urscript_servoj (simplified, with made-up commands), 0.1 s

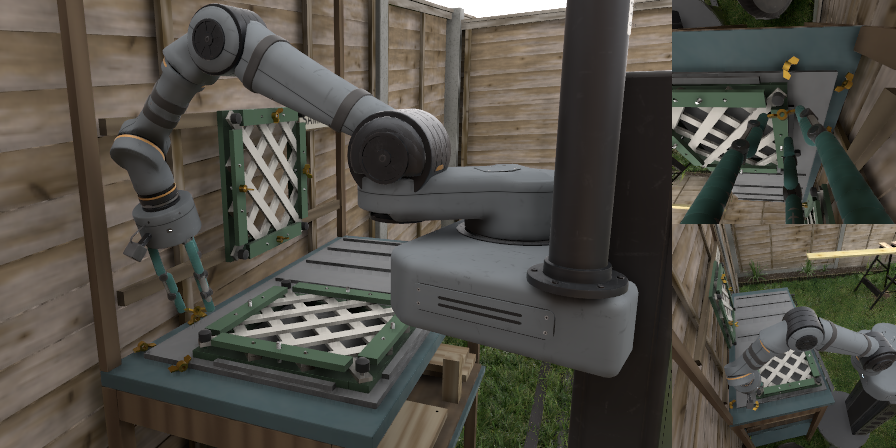R joints -44 33 53 85 -40 55 50, 603 97 117, 2 -32 -95, 58 78 -25, 49. Torso joints 865. Base. Camera -196 720 476, 60 -77 -22, -79 -61 -1
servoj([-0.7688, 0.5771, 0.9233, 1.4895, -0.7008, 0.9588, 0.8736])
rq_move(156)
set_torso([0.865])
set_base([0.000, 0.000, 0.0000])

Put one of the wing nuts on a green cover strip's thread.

servoj([-0.7048, 0.6061, 0.8999, 1.5030, -0.5378, 0.9296, 0.7913])
rq_move(168)
